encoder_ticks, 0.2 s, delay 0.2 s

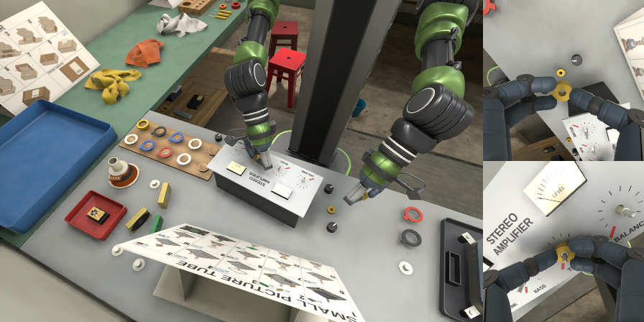R joints -21 3 77 29 -49 132, 483 -22 120, -1 -1 -100, -56 -83 1, 12, tips 0 -15 129, 12 14 130, -12 14 130. L joints 10 -7 95 26 -56 137, 479 254 166, 0 0 -100, 91 -42 0, 13, tips 0 15 129, 12 -16 130, -12 -14 130. Torso joints 834. Base. Camera 853 184 703, -48 -34 -81, -54 84 -4
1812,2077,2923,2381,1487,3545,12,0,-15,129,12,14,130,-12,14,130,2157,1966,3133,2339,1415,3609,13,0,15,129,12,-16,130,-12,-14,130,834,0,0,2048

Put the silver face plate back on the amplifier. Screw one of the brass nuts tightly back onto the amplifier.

1781,2060,2940,2227,1578,3821,0,0,-9,126,12,9,128,-12,8,127,2157,1967,3131,2339,1415,3609,0,0,9,127,12,-8,126,-12,-9,127,834,0,0,2048
